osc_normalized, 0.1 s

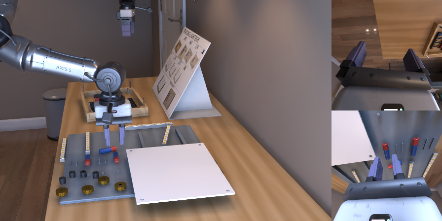R 336 -507 71, 0 -1 -100, -96 -26 1, 26. L 223 405 230, 0 0 -100, 0 -100 0, 94. Base. Camera 595 -1625 521, -10 95 -31, 100 9 -3

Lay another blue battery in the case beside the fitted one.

[0.000, 0.000, -0.041, 0.000, 0.000, 0.000, 0.44, 0.000, 0.000, 0.000, 0.000, 0.000, 0.000, -1.00, 0.000, 0.000, 0.000]
